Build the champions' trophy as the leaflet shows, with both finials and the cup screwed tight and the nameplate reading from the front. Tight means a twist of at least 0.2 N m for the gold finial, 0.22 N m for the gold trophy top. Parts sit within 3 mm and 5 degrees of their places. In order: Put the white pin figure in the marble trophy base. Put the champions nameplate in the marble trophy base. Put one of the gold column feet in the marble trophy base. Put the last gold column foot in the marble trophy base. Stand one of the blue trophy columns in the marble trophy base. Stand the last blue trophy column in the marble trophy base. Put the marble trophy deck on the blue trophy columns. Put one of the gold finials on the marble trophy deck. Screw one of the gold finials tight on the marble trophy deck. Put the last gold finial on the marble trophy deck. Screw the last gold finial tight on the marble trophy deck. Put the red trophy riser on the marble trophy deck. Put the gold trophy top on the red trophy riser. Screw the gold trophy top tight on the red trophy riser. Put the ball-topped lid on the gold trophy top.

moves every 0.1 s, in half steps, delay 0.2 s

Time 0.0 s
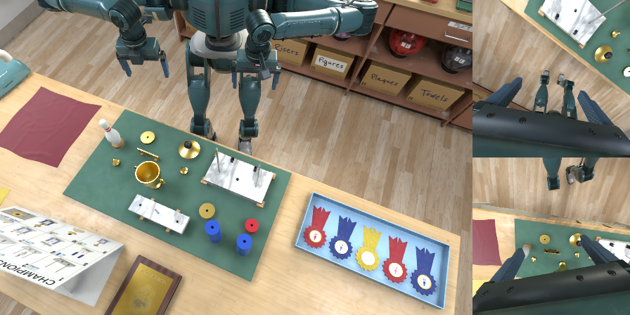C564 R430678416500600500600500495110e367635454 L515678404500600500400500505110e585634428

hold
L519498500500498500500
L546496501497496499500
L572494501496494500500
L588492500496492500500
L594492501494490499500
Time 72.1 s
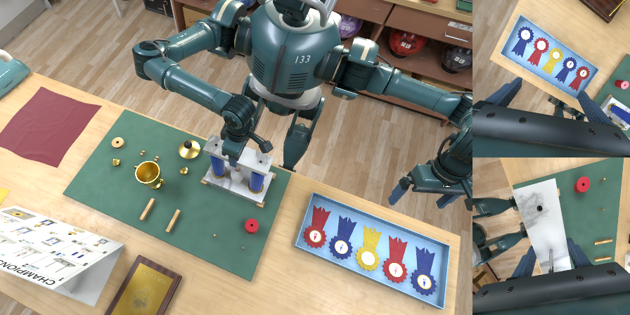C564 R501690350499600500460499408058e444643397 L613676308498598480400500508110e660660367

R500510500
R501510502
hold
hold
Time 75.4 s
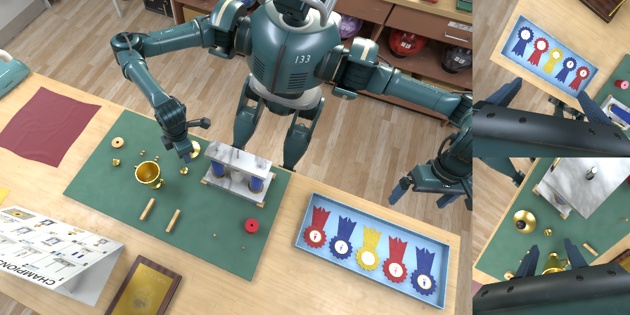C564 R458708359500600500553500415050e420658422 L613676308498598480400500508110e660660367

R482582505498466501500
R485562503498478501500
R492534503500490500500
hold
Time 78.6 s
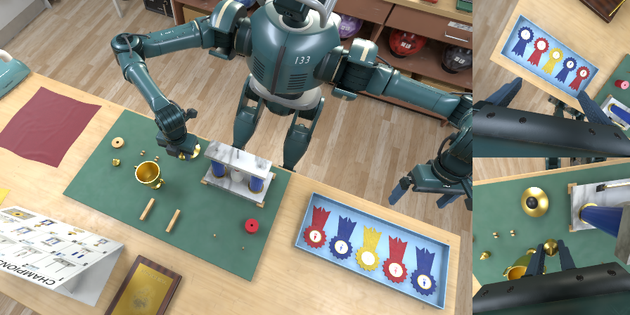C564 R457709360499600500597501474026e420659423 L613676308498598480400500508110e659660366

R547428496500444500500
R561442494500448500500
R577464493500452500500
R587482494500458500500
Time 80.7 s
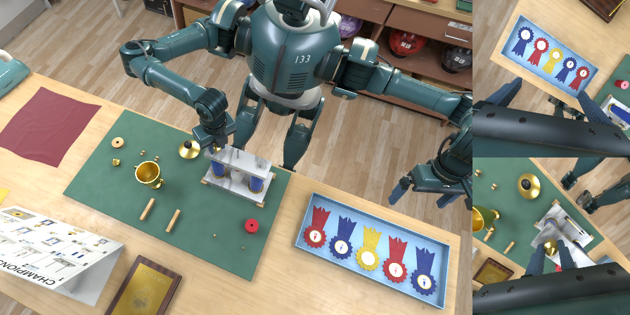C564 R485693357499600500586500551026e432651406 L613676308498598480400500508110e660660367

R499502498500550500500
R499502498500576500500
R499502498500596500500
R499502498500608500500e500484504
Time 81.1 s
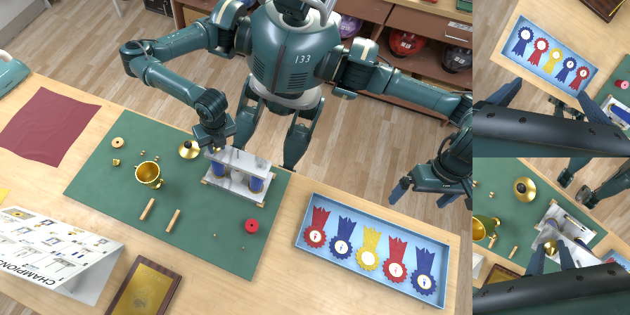C564 R485693357499600500594501535026e432651406 L613676308498598480400500508110e660660367

R499502498500610500500
R499502498500610500500
R499502498500610500500
R499502498500610500500e502482506
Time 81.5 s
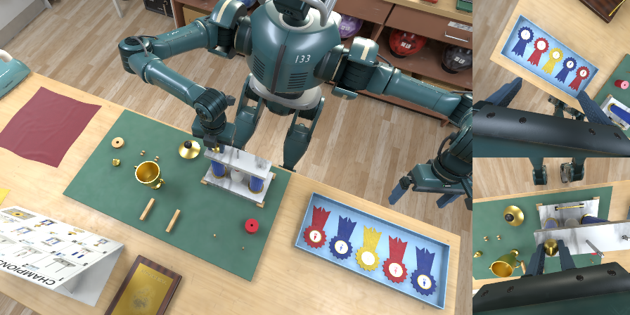C564 R485693357500600500592500461026e432648407 L613676308498598479400500508110e660660367

R499502498500608500500
R500502500500608500500
R502502499500610500500
R501502497500610500500e503480505
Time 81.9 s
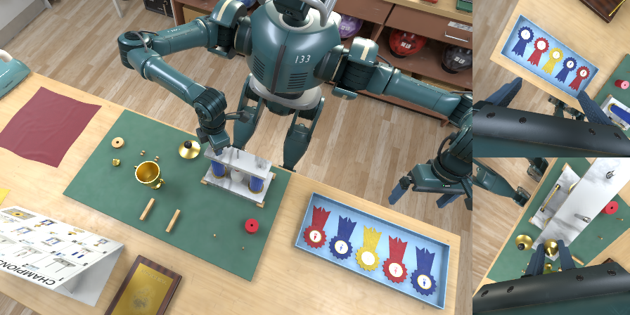C564 R485693357500600500544500410026e432645408 L613676308498598480400500508110e660660367

R501502497500608500500
R501502497500608500500
R501502497500610500500
R501502497500610500500e506478506
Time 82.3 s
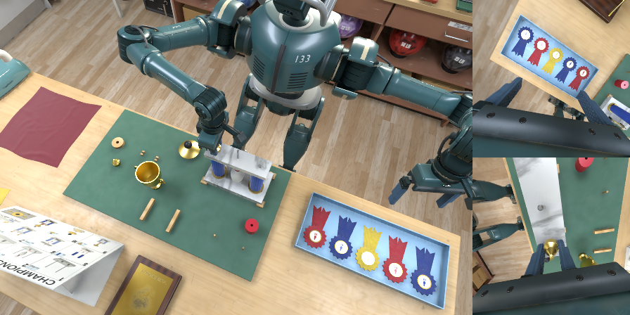C564 R485693357500600500455500411026e432642409 L613676308498598479400500508110e660660367

R501504497500610500500
R501504497500608500500
R501504497500608500500
R501504497500610500500e509476506
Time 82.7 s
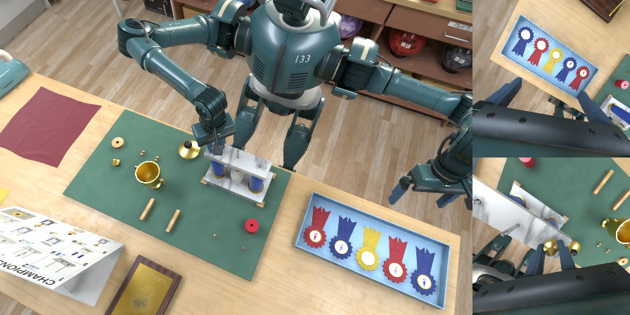C564 R485693357500600500404500471026e433637411 L613676308498598480400500508110e660660367

R501504497500610500500
R500504496500610500500
R500504496500610500500
R500504496500608500500
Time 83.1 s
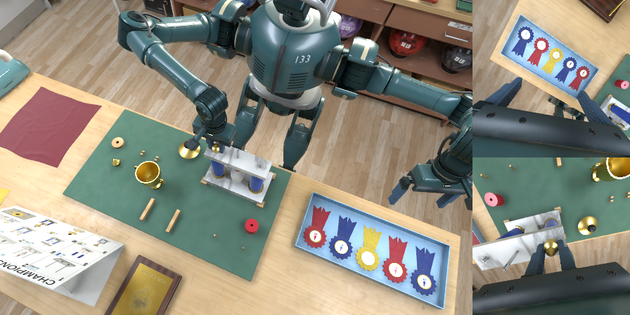C564 R485693357499600500413500550026e435633412 L613676308498598480400500508110e660660367

R498504497500604500500e513474506
R498504497500586500500
R498504497500564500500
R499504498500534500500
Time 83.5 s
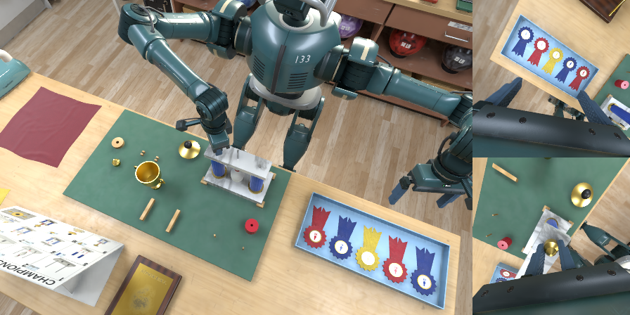C564 R485693357500600500476500597026e437628413 L613676308498598480400500508110e660660367

hold
R499504498500502500500
hold
hold
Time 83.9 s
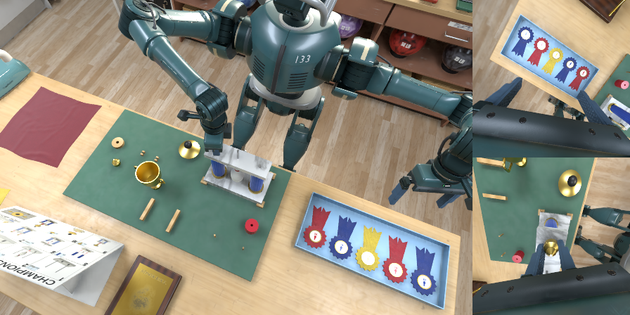C564 R485693357500600500506500600026e439626413 L613676308498598480400500508110e660660367

R499500498500500500500
hold
hold
hold
R500500500500500500500
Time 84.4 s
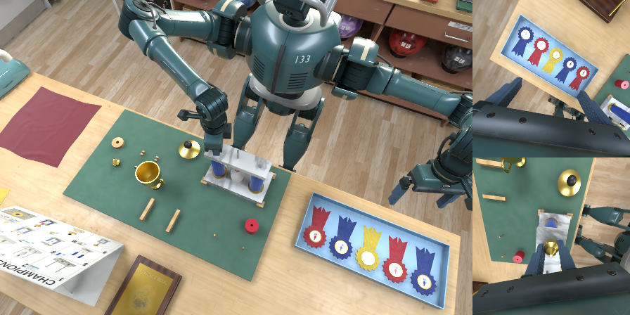C564 R485693357500600500507500600026e439626413 L613676308498598480400500508110e660660367

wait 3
R500500500500494500511
R499502498500474500500
R497504499500450500500
R497502499500424500500
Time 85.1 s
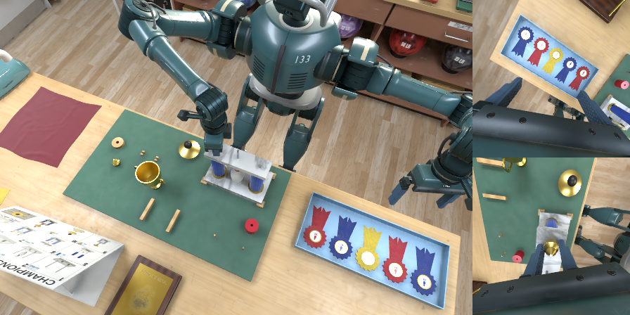C564 R485693357500600500506500600029e439626413 L613676308498598480400500508110e660660367

R500500500500404500500
R500500500498394501500
R500502500500392500500e491520497
R500502500500390500500
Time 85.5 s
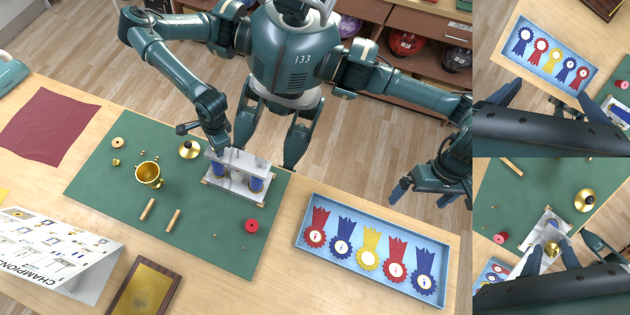C564 R485693357500600500446500584037e436630412 L613676308498598480400500508110e660660367

R500500500500390500500
R498500501500392500500
R498500501500392500500
R500500500499392498500e493516497
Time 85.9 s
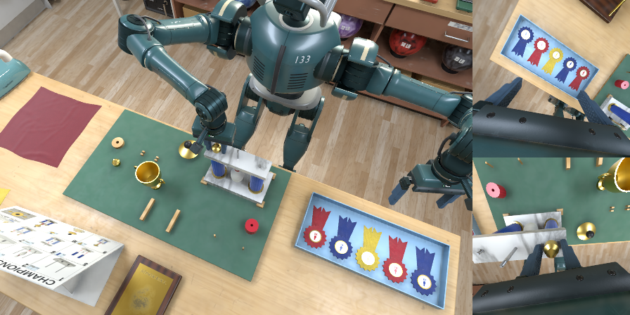C564 R485693357500600500402500517037e434635411 L613676308498598480400500508110e659660366

R500500500500390500500
R500500500500390500500
R500502500500390500500
R500500500499392498500e497518495
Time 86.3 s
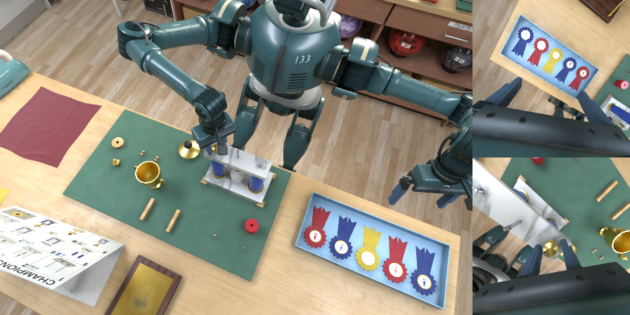C564 R485693357500600500414500449037e433639410 L613676308498598480400500508110e659660367

R500500500500392500500
R500500500500390500500
R501500497500390500500e500512496
R499500498500392500500
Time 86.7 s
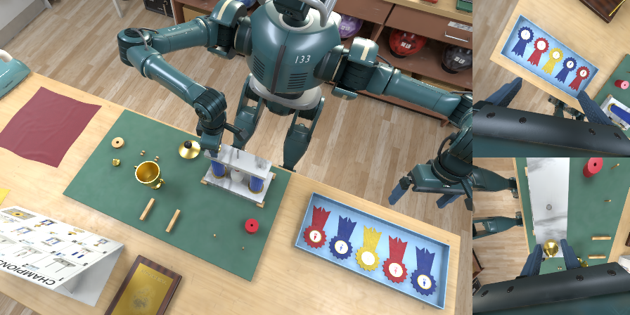C564 R485693357500600500489500401037e432644409 L613676308498598480400500508110e660660367

R500498500500392500500
R500500500500392500500
R502500499500392500500e500512496
R502500499500390500500
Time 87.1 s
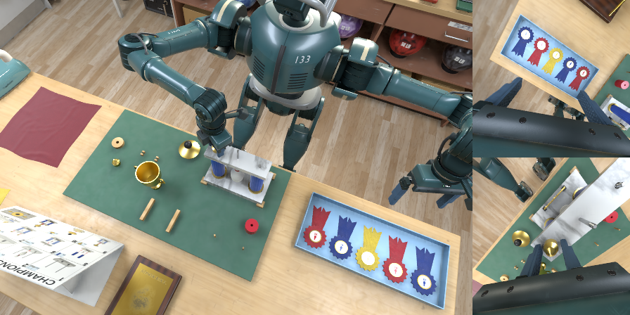C564 R485693357500600501564501424037e432647408 L613676308498598480400500508110e659660366

R500500500500390500500
R500500500500392500500
R500500500500396500500e499508498
R503500501500414500500
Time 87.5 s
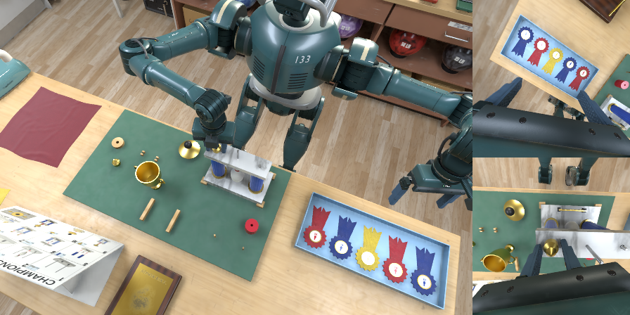C564 R485693357499600500600501495037e432650407 L613676308498598480400500508110e659660366

R501500502500442500463
R500500500500488500500
R499500498500534500500
R499500498500574500500
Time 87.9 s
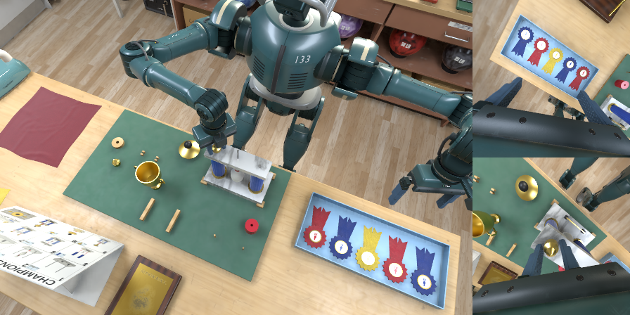C564 R485693357499600500588501547028e432652406 L613676308498598480400500508110e660660367

R499500498500600500500
R499500498500608500500e500484504
R499500498500610500500
R499500498500610500500
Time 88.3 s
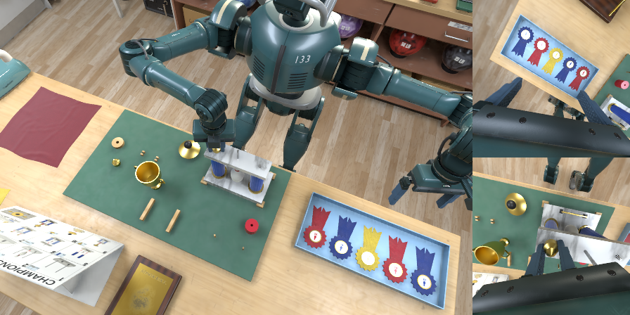C564 R485693357499600500600501490026e432651406 L613676308498598480400500508110e660660367

R499500498500610500500e502480506
R499500498500610500500
R499500498500608500500
R499500498500608500500
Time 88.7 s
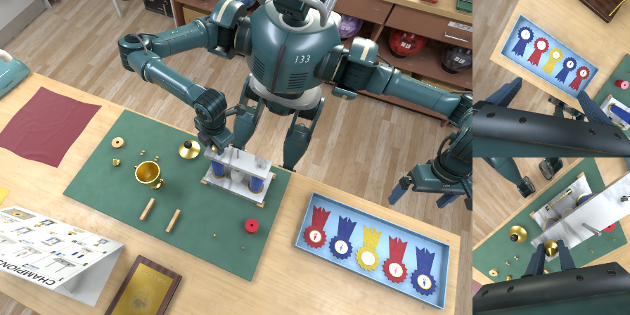C564 R485693357500600500561500421026e432647408 L613676308498598480400500508110e660660367

R499500498500610500500
R499500498500610500500
R499500498502610499500e505480504
R499500498502610499500
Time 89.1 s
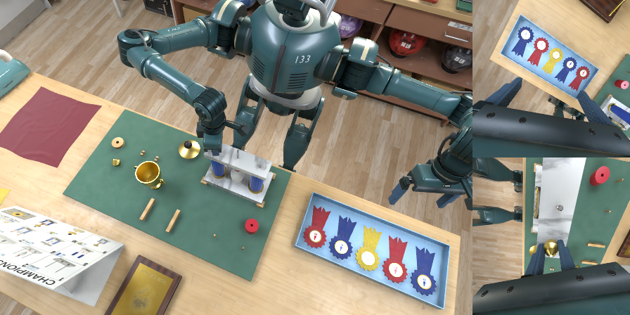C564 R485693357500600500484500401026e432644409 L613676308498598480400500508110e660660367

R499500498500610500500
R499500498501608502500
R499500498501608502500e508476505
R501500497500610500500
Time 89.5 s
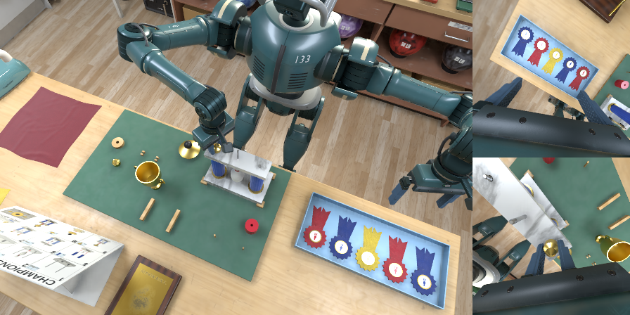C564 R485693357500600499417500444026e432641410 L613676308498598480400500508110e660660367

R501500497500610500500
R501500497500610500500
R499500498500610500500e509474506
R499500498500608500500
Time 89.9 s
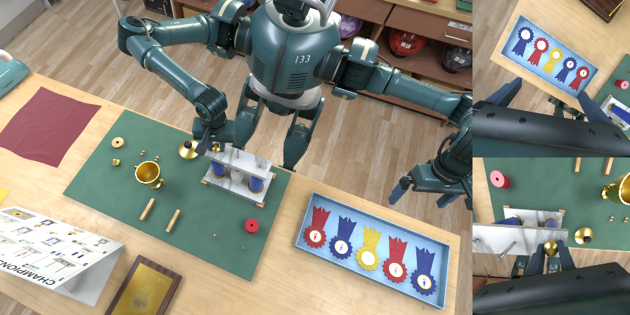C564 R485693357500600500402500522026e434636411 L613676308498598480400500508110e660660367

R499500498500608500500
R499500498500610500500
R499500498500606500500
R499500498501586502500e515476505
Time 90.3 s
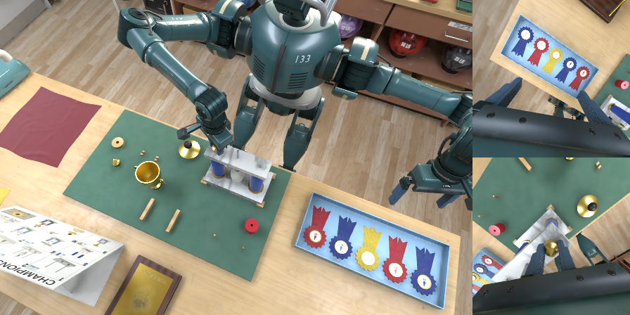C564 R485693357500600500440500580026e436631412 L613676308498598480400500508110e660660367

R499500498501562502500
R499500498500534500500
R499500498500512500500
hold
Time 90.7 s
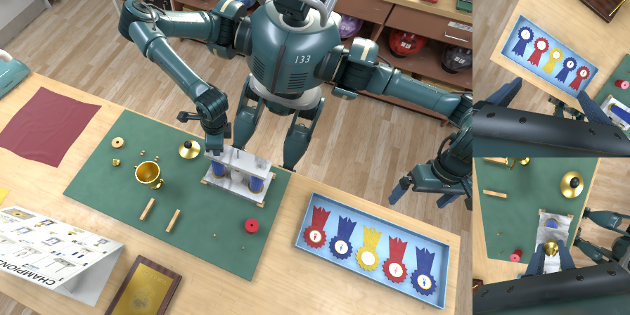C564 R485693357499600500500500600026e438627413 L613676308498598480400500508110e660660367

hold
R499500498500476500511
R499500498500450500500
R499500498500422500500
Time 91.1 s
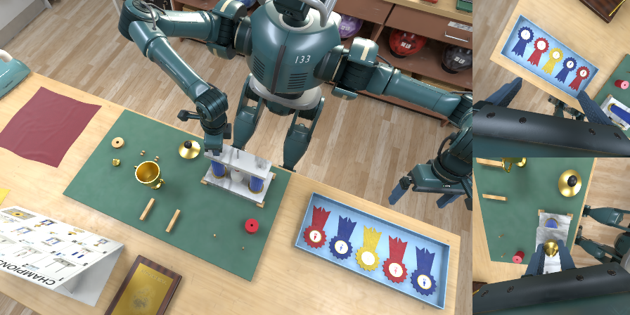C564 R485693357499600500504500600026e438626413 L613676308498598480400500508110e659660367

R500500500500402500500
R498500501500392500500
R499500503500390500500e491518497
R501502502500392500500
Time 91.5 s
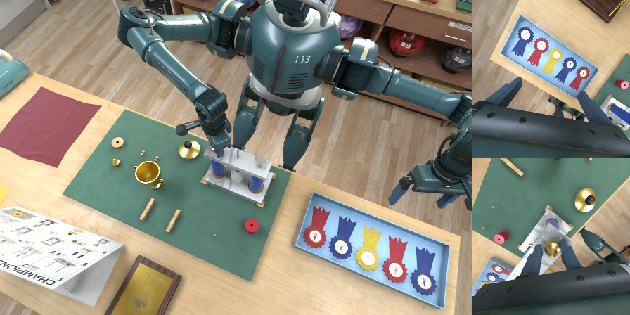C564 R485693357500600500446500584037e436631412 L613676308498598480400500508110e659660367

R500500500500392500500
R499500498500392500500
R500500500500392500500
R500500500499390498500e493518497
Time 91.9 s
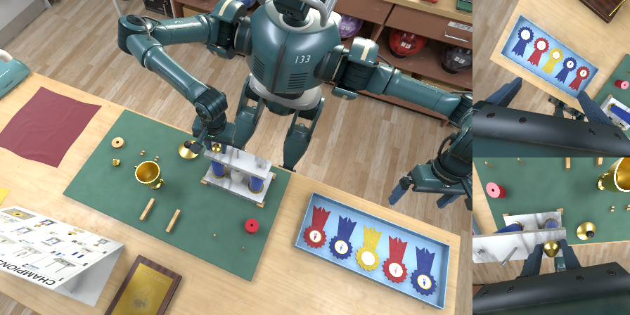C564 R485693357500600500404500528037e434635411 L613676308498598480400500508110e660660367

R498500501499390498500
R500500500500392500500
R500502500500392500500
R500502500500392500500e498512497
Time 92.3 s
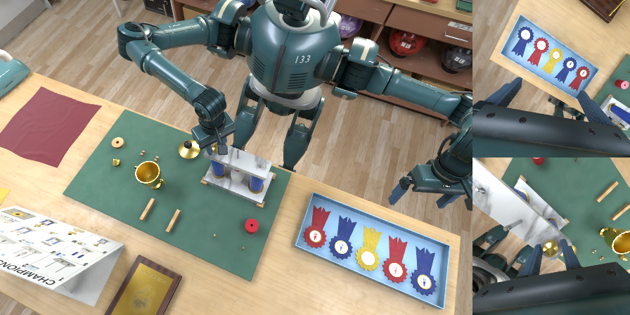C564 R485693357500600500420500440037e433640410 L613676308498598480400500508110e660660367

R499500498500392500500
R500500500500390500500
R500500500500390500500
R500500500500392500500
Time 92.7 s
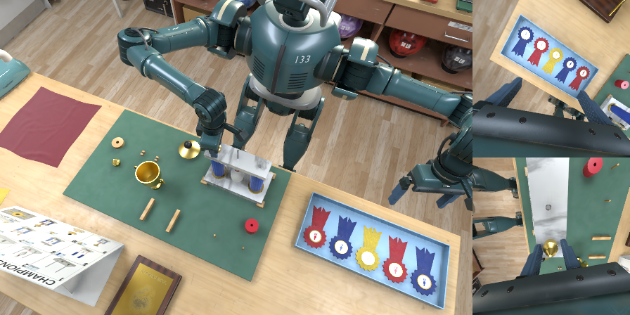C564 R485693357500600500488500401037e432643409 L613676308498598480400500508110e660660367

R501500497499392498500e500512496
R502500499499392498500
R500500500500392500500
R500500500500390500500
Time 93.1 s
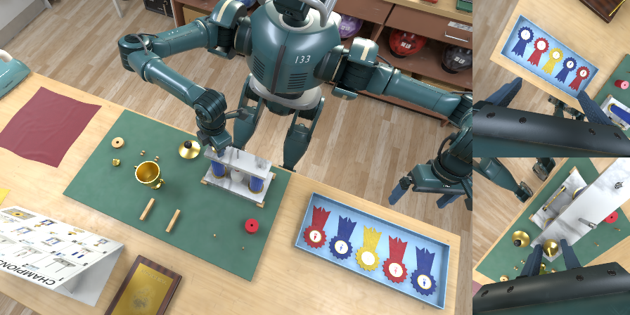C564 R485693356500600500564500423037e432647408 L613676308498598480400500508110e660660367

R500500500500390500500e501512494
R500500500500390500500
R501500502500394500500
R502500499500414500500
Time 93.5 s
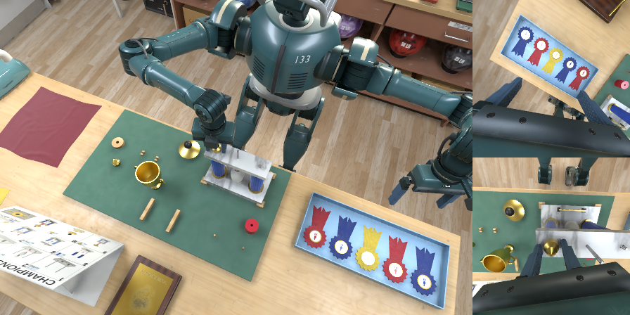C564 R485693357500600501600500495037e432650407 L613676308498598480400500508110e660660367

R502500499500442500463e500500500
R500500500500490500500
R498500501500536500500
R497500499498574501500
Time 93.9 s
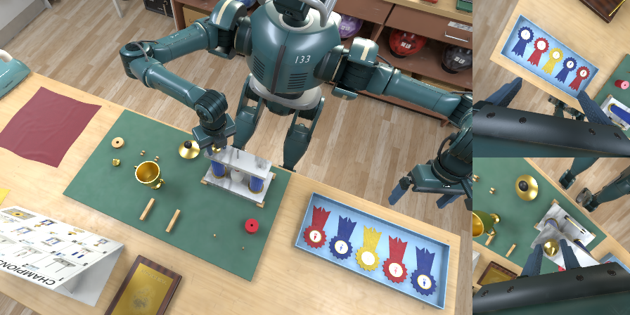C564 R485693356499600501588500547031e432652406 L613676308498598480400500508110e660660367

R497500499500598500500
R498500501500608500500
R498500501501610502500
R500502500501608502500e500484504
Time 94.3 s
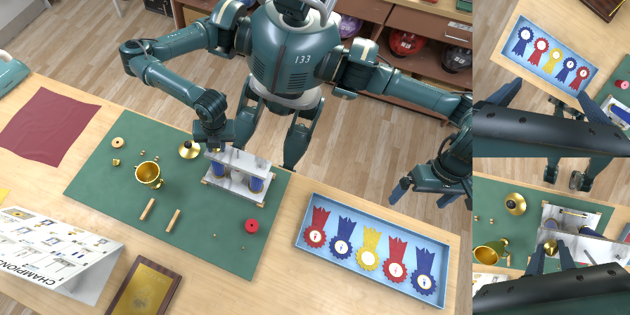C564 R485693357500600500600500490026e432651406 L613676308498598480400500508110e660660367

R500502500500608500500
R500502500500610500500
R500502500500610500500e502482506
R500502500500608500500
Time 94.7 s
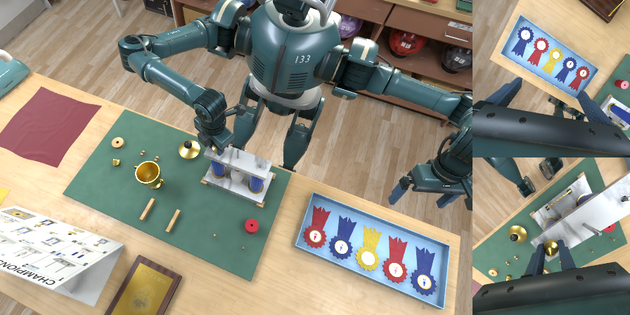C564 R485693357500600500569500428026e432648407 L613676308498598480400500508110e659660367

R500502500500608500500
R500500500500610500500
R502500499502610499500e503480505
R502500499502608499500
